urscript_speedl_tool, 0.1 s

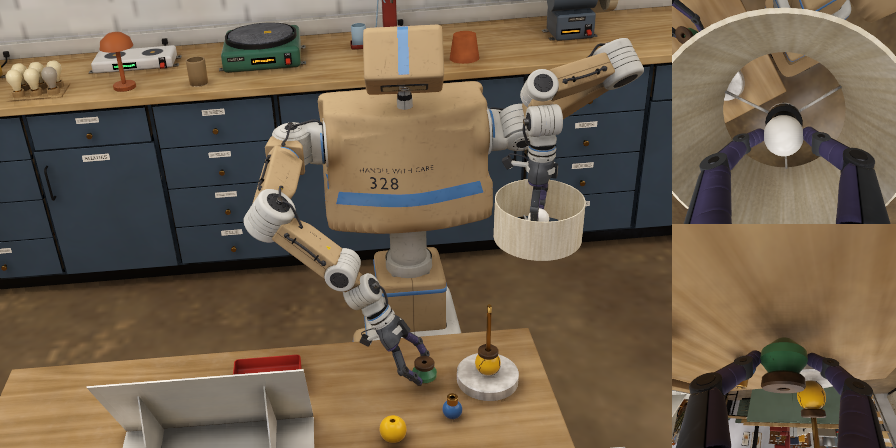R 107 1281 1501, 53 82 -21, 37 0 93, 49, tips 0 -33 146, 0 33 146. L 395 997 1685, -1 100 0, 39 0 92, 40, tips 0 28 146, 0 -29 147. Base. Camera 1328, -4 51 86, 100 7 0

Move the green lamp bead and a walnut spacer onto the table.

speedl(in_tool([0.032, -0.001, 0.035, 0.00, 0.00, 0.00]), a=5) # right
rq_move(185) # right
set_thumb([0.000, 0.000, 0.000]) # right
set_index([0.000, 0.000, 0.000]) # right
speedl(in_tool([0.000, 0.000, 0.000, 0.00, 0.00, 0.00]), a=5) # left
rq_move(204) # left
set_thumb([0.000, 0.000, 0.000]) # left
set_index([0.000, 0.000, 0.000]) # left
set_base([0.000, 0.000, 0.00])
